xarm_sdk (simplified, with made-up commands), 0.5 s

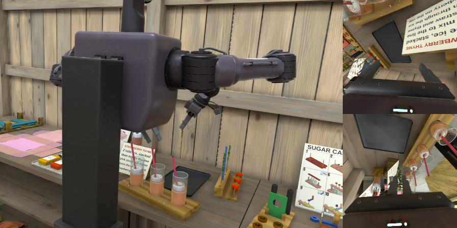R 426 -20 294, -15 47 -87, -96 -29 0, 11. L 466 151 186, 21 -53 -82, 47 79 -39, 110. Base. Camera -614 -506 570, 87 46 -19, 48 -88 7
right.set_servo_cartesian([425.9, -20.3, 294.1, 179.7, 29.5, -73.4])
right.set_gripper_position(88)
left.set_servo_cartesian([466.5, 151.0, 186.2, -154.4, 24.5, 160.3])
left.set_gripper_position(849)
base.move(0.0, 0.0, 0.0)

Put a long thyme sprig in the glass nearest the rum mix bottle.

right.set_servo_cartesian([343.9, 62.9, 318.7, 180.2, 29.2, -73.2])
right.set_gripper_position(82)
left.set_servo_cartesian([466.4, 151.2, 185.7, -154.5, 24.5, 160.3])
